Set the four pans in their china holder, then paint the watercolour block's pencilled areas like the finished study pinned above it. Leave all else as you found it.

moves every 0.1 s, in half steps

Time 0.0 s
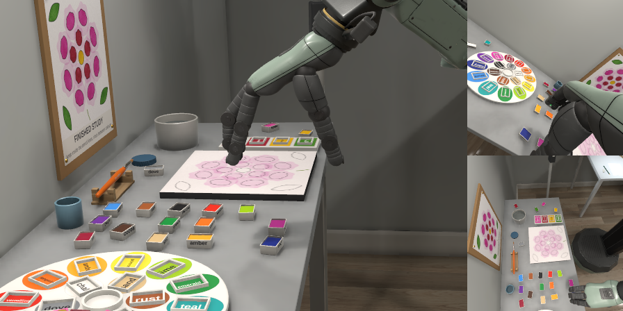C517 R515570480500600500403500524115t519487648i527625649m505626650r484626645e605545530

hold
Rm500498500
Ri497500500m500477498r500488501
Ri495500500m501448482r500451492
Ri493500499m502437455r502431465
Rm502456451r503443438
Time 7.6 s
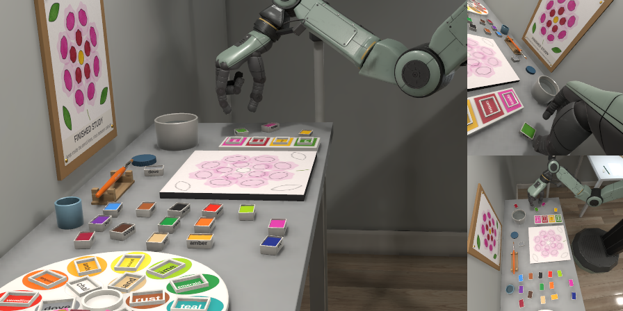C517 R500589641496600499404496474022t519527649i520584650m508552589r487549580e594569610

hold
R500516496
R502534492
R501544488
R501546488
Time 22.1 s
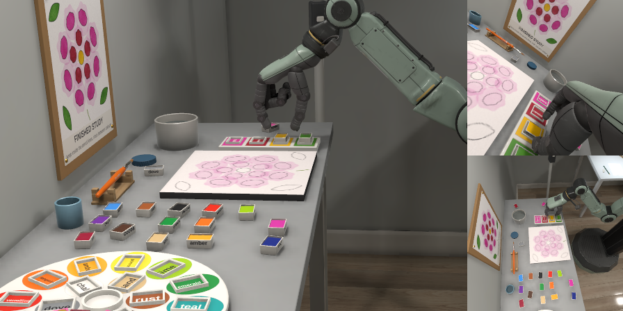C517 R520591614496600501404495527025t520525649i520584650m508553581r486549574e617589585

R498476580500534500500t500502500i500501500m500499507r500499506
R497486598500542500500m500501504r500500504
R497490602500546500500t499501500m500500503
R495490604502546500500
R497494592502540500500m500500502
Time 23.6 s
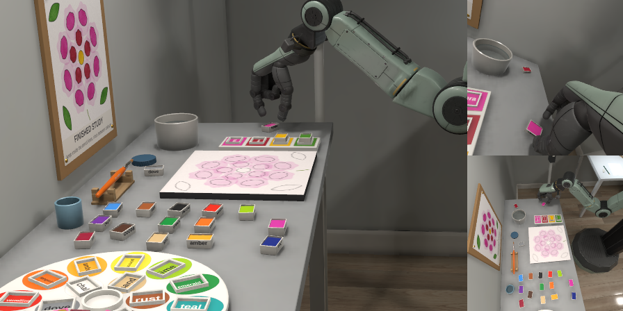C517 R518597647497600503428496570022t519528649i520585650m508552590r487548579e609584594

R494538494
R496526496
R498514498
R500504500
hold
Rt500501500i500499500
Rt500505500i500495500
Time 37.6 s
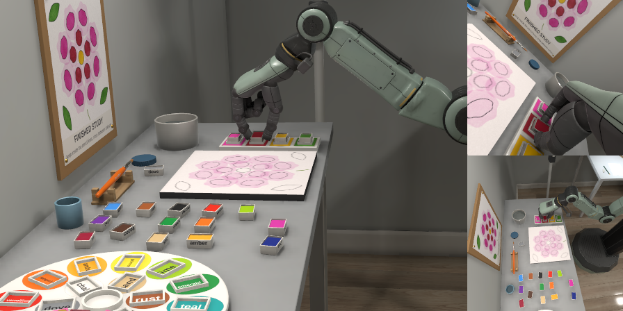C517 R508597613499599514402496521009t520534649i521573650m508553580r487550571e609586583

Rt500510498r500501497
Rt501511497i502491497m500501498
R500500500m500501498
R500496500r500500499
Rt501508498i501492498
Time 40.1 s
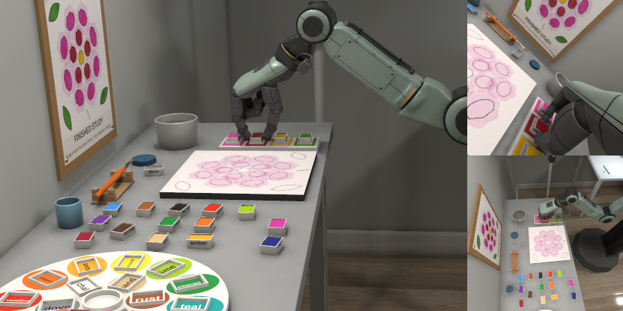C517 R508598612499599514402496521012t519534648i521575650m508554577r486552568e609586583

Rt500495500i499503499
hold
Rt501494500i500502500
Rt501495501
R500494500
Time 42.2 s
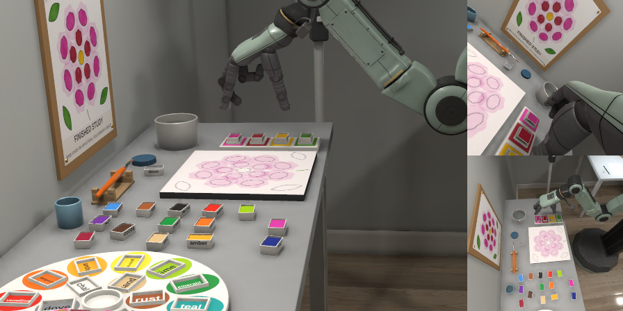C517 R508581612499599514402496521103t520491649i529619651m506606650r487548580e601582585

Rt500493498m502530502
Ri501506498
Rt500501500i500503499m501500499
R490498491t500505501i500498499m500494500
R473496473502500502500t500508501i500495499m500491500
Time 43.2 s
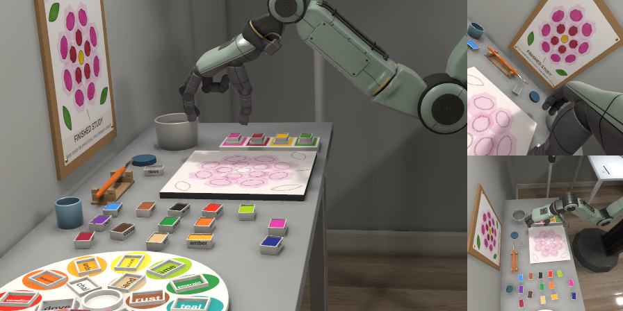C517 R487582590491598519402487518077t520507649i530604650m508603650r487548580e594578576

R423504402505494514500t500511500i500489500m500489500
R425504402503494514500t500510500i500489500m500489500
R425504404501494514500t500509500i500489500m500489500
R419504408499494514500t500509500i500490500m500490500
R414504414497494514500t500509500i500490500m500490500
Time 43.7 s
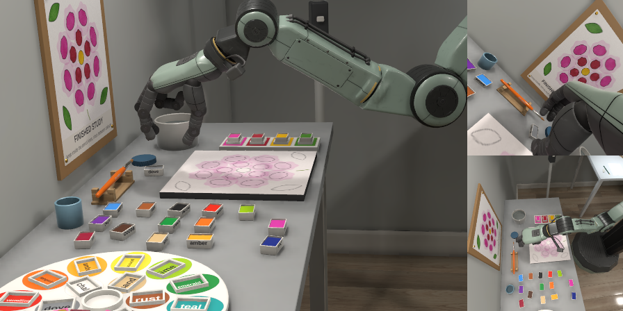C517 R465583564479596520404476513044t520523649i530587650m508586650r487548580e586572564

R409506432497494514500t500510500i500494500m500495500
R408508453497494512500t500510500i500494500m500495500
R418512470496496508500t500500499i500498500m500498500
R441518483498498506500t500503499i500495499m500495499r500500498
R464518492498498506500t500502500i500498500m500498500r500499500
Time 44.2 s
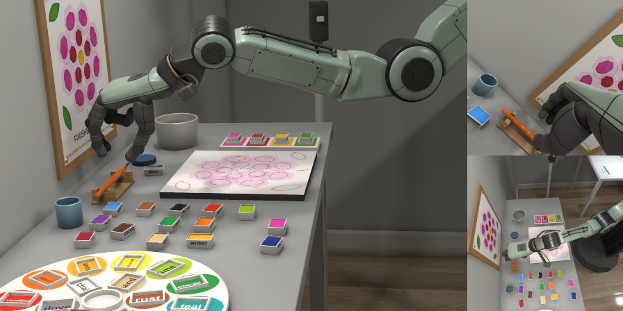C517 R444587554473595518405471510028t520531648i530579650m508578649r487548579e573558559

R484510499i500499500m500499500r500500501
Rt500506499i500497499m500498499r500500499
Rt500501500i501500500m500501500r500501500
Rm500501500
Ri500501501r500500501
hold
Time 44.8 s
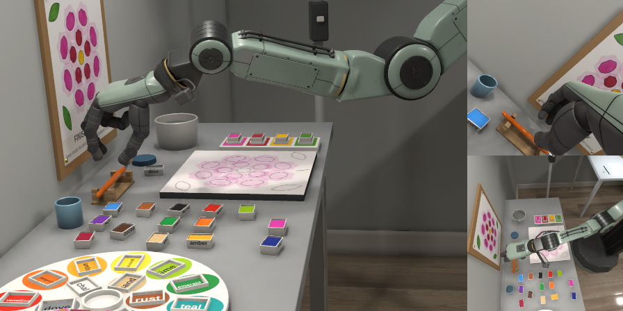C517 R443588554471594517405469510025t520534649i531578650m508578649r487549580e573558559

hold
hold
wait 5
R500514500
R498530500500498500500
R498540500
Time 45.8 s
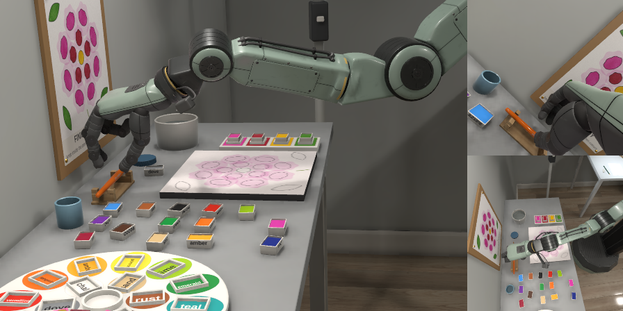C517 R443592554471594517405469509025t520534649i531578650m508578649r487549580e573558559

R500540502500498500500
R500534500
R500524500
R500510500
R502504500
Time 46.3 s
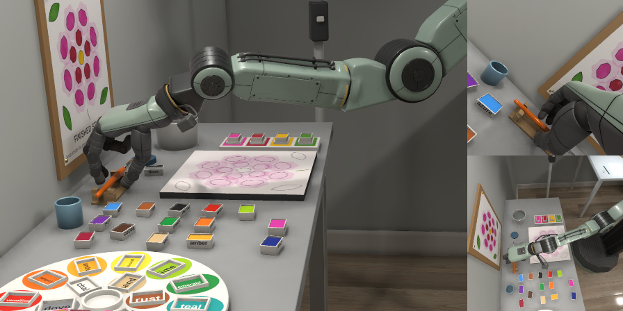C517 R443599554471594517405469509025t520534649i531578650m508578649r487549580e574559559

hold
Rt500504500i500495499m500497500
Rt500505500i500494499m500496500
Rt500505500i500494500m500496500
Rt500504500i500496500m500496500
Rt500504500i500496500m500496500
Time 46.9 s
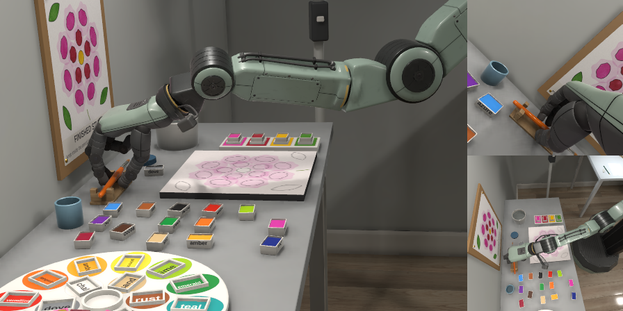C517 R443599554471594517405469509014t520539649i531571650m508574650r487549580e574559559

Rt500504500i500495500m500496500
Rt500505500i500495500m500496500
Rt499500500i500501500m500496500
Rm500495500
Rt500505499i499496499m500500499
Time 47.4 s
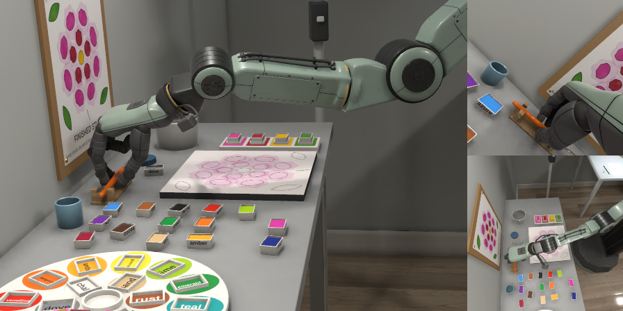C517 R443598554471594517405469509009t519541649i531570650m508568650r487549580e574559559

Rt501510498i499493499m500499499r500500498
Rt501513496i499493498m500497498r500500496
Ri499493498
Rm500495498r500500496
Rr500500497
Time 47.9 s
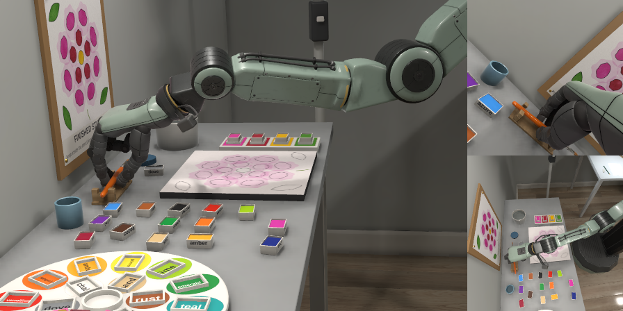C517 R443599554471594517405469509006t519543649i531568651m508569650r487549575e574559559

Rr500500497
Rr500501497
R500496500
R500486500t502511497r500501497
R500474500
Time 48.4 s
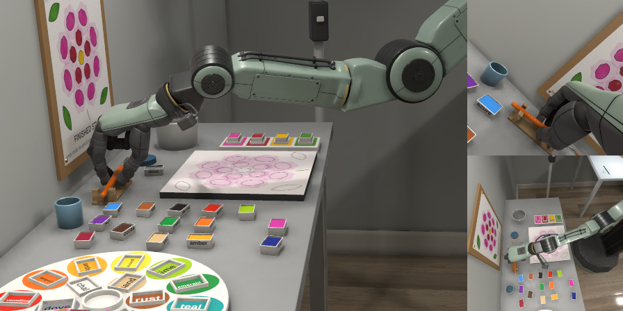C517 R443597554471594517405469509006t519543649i531568651m508569650r487550571e574559559

R500464500r500501497
R506456508496500500500
R519452519490500501500
R534452540480500503500
R545452560468502504500
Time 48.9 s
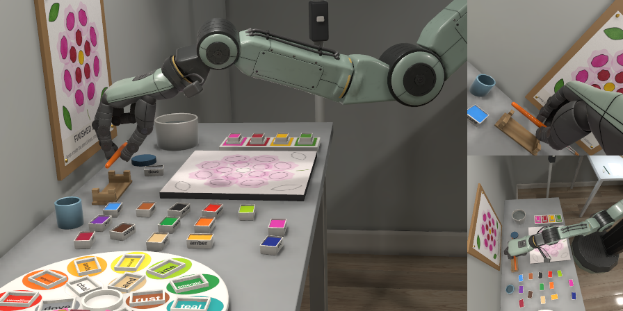C517 R447586558470595509406469511006t520543649i531568651m508569650r487551568e576562563

R548450578460504506500
R539448590454504508500
R527450599452504508500
R519450605452504508500
R519454607452506508500
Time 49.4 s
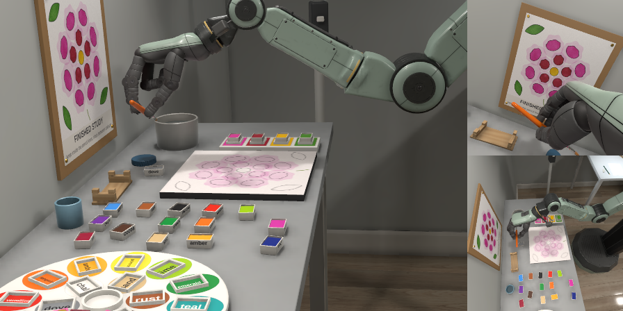C517 R456572581462588472409470527006t520543649i531568651m508569650r487551568e583569581

R522458611452508510500
R524466611455508512500
R523474609459506512500
R523486595466506510500
R517500569478504507500
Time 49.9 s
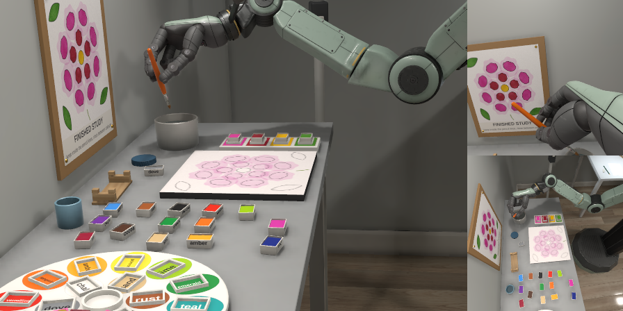C517 R461562609452567443414475544006t520543649i531568651m508569650r487551568e588569599

R512510539488502505500
R505508516
R500502504498502500500
hold
Rt503511497i498493497r500501500
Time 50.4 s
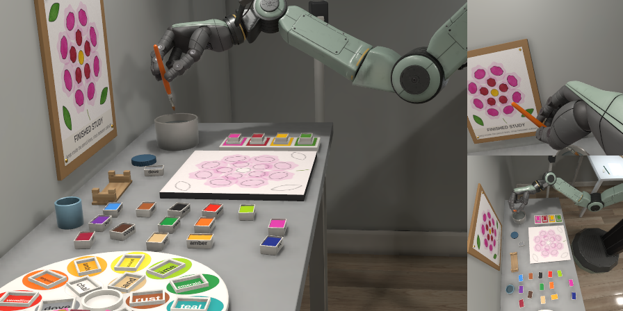C517 R463563614449562440415476547006t520543649i531568651m508569650r487551568e590570602

R500506500500502498500t503514496i498491497m499494497
R504524504494506494500t504518494i498490496m499492496
R506544510492506492500
R505554518496504494500t504519494i498489496
R497548516498502498500
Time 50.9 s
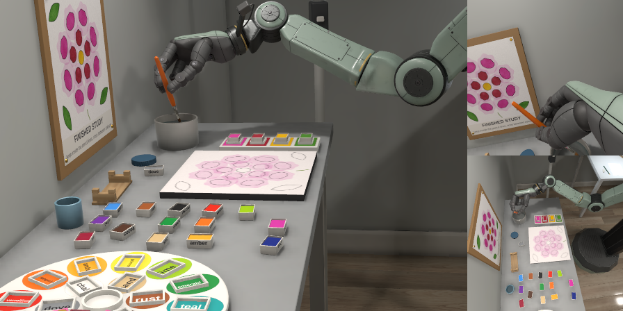C517 R464572616450562439416482551005t520543649i531567650m508568649r486552568e592571601

R478526503
R469508486
R482500469
R506498466
R531498476
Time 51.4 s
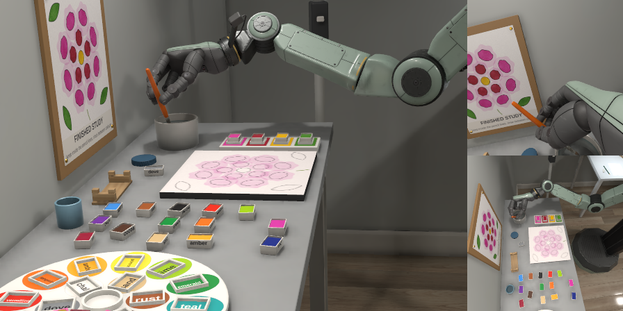C517 R460575612450562439416482551005t520543649i531567650m508568649r486552568e591571599

R542498492
R537500512
R517492523
R487474515
R470456505
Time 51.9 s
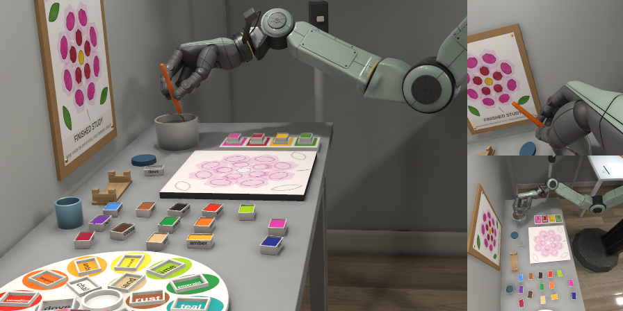C517 R466572614450561439416482551005t520543649i531567650m508568649r486552568e594573600

R480446499
R504450496
R527464489502500496500
R547482480504502492500
R568502467505504486500
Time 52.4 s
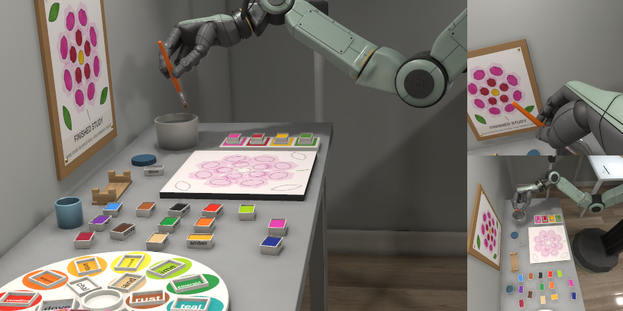C517 R469562611451564441416484552005t520543649i531567650m508568649r486552568e593572599

R584516456509504482500
R592524451509504480500
R594528451509504478500
R594530453509504476500
R590528455509504478500
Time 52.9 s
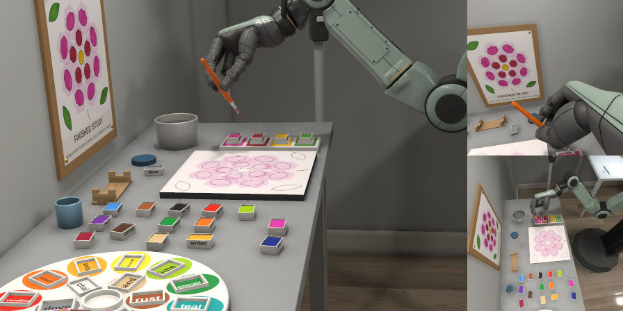C517 R494568600461577449417495556005t520543649i531567650m508568649r486552568e605583590

R582528460507502482500
R568528467505500486500
R543532480
R520532491500500496500
R506518496
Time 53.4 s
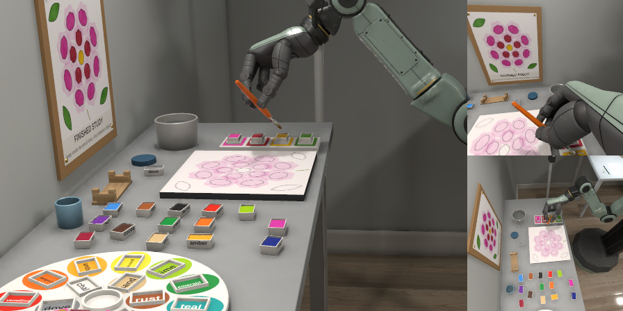C517 R509576593467582453418500558005t520543649i531567650m508568649r486552568e615589584

R500504498500498498500
hold
R500500500t503518494i497488495
R500506500
R500520498
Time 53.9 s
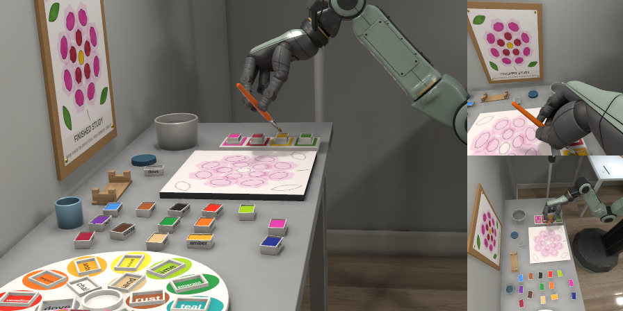C517 R509577593468582453418501557005t520543649i531567650m508568649r486552568e615589584

R500528492
R497518486
R497506488
R500500504
R503500516
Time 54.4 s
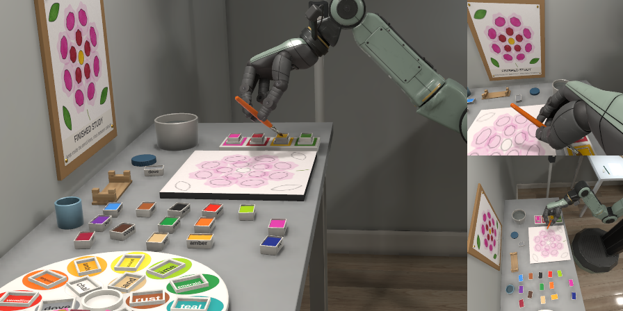C517 R509581591469583453418501557005t520543649i531567650m508568649r486552568e618590583

R503500522
R503500514m500494498
R500500496
R499500484
R497500478
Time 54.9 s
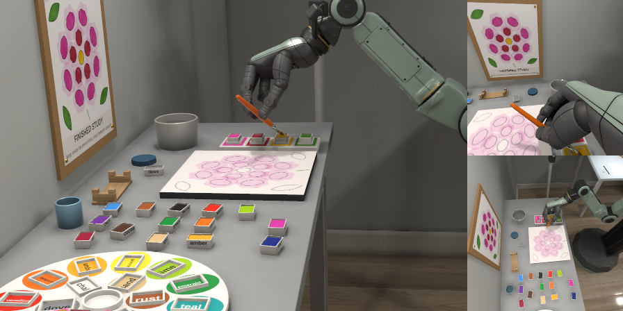C517 R509581592469583453418501557005t520543649i531567650m509568649r486552568e618590583

hold
R498500504
R501500516
R503500516
R502500510
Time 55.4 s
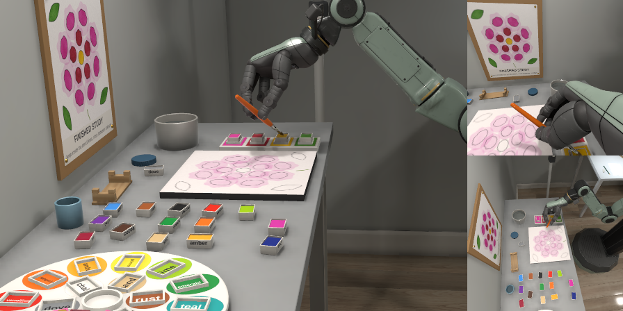C517 R509581593469583453418501557005t520543649i531567650m509568649r486552568e617590583

R500500504
hold
hold
R504488502
R504476500
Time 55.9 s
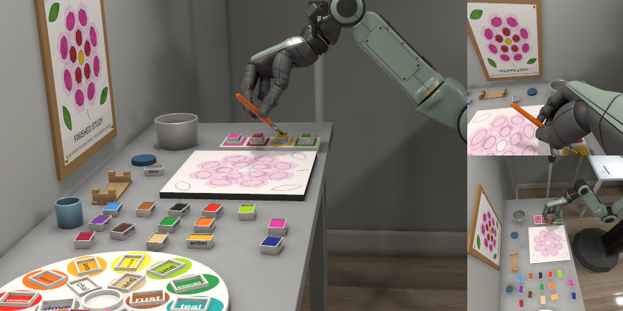C517 R509580594469583453418501557005t520543649i531567650m509568649r486552568e617589584

R493466482
R480466459502500498500
R464476428506500496500
R453488404508500494500
R447496393
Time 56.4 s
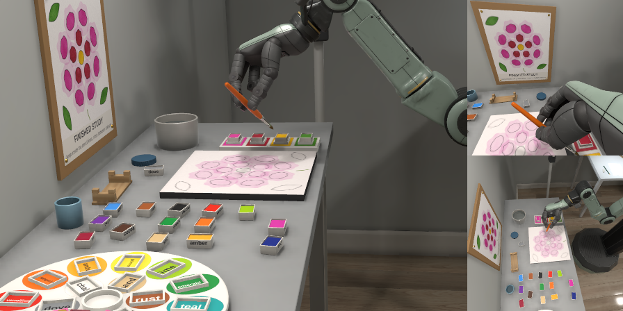C517 R503573579471585456418502557005t520543649i531567650m509569650r486552568e608586579

R448502390
R453510396496500504500
R457520410494500506500
R473532439
R486536469496500502500
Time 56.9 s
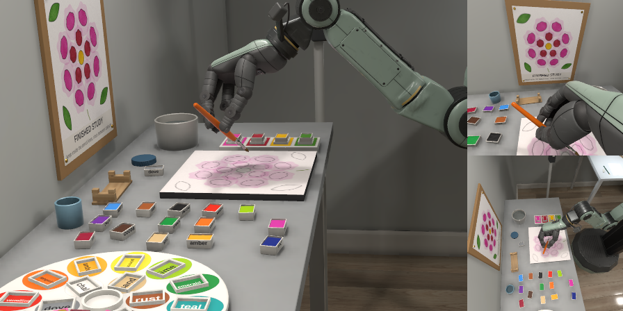C517 R491577554470584455418501557005t520543649i531567650m509569650r486552568e603584569

R496526490
hold
R500500502500500502500
hold
hold
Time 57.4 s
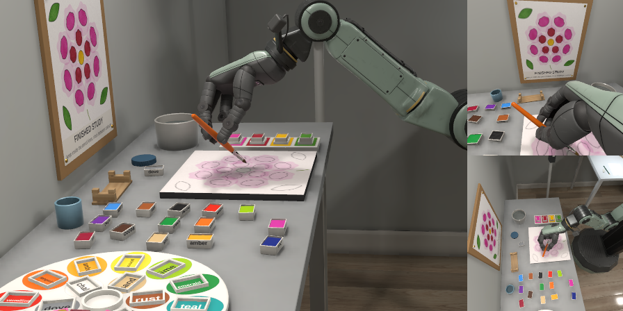C517 R490581553469583454418501557005t520543649i531567650m509569650r486552568e605585569

R498512494
R495522488
R503516486
R511506485m499492497
R509500482
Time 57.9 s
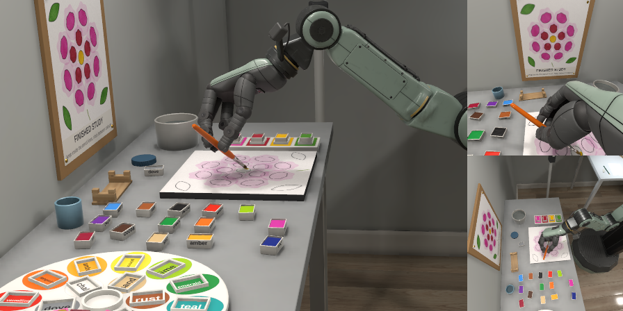C517 R491584550469583454418501557005t520543649i531567650m509569650r486552568e607586568

R501500480
R489500485
R483500489
R482500495
R480500503
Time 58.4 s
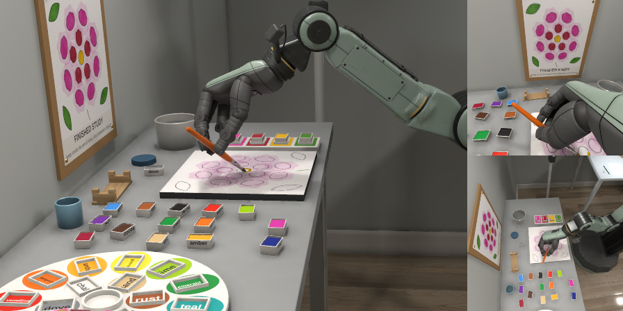C517 R488584546469583454418501557005t520543649i530567650m508568650r486552568e605585566

R483500511
R489498515
R499500518
R507500518
R515500513
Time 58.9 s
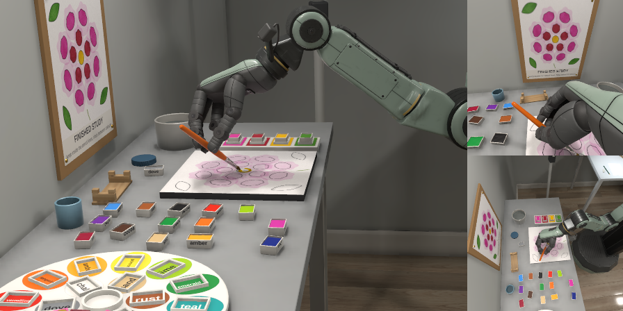C517 R486584550469583454418501557005t520543649i530567650m508568650r486552568e604584567

R518500507
R518500497
R515502489
R507500484
R499500484
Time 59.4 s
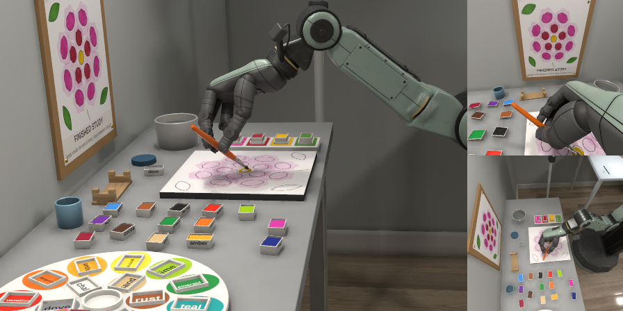C517 R490584549469583454418501557005t520543649i530567650m508568650r486552568e607586567

R489500489
R484500493
R484500501
R488500509
R497500514
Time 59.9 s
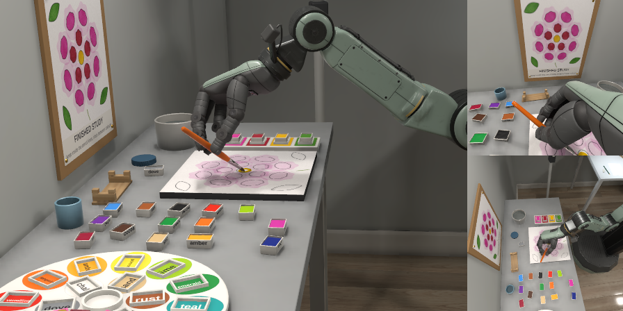C517 R487584548469583454418501557005t521543649i531567650m508568650r486552568e604584567

R505500514
R512500505
R514500497
R507500490
R498500490
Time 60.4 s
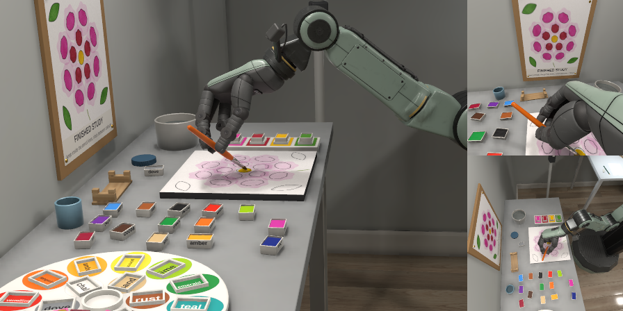C517 R489584549469583454418501557005t520543649i530567650m508568650r486552568e606585567

R492500496
R492500504
R499492510
R504482510
R506476506
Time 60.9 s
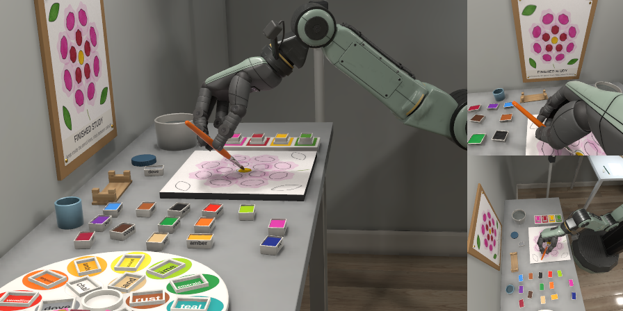C517 R488582550469583454418501557005t520543649i530567650m508568650r486552568e604585567

R502476502
R500484500
hold
R500500500
hold
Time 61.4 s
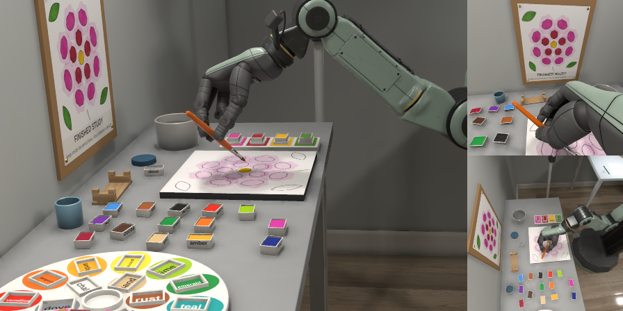C517 R489579550469583454418501557005t520543649i530567650m508568650r486552568e603584567

R500502498
R498508494
R493512488
R496510490
R498502498498502500500
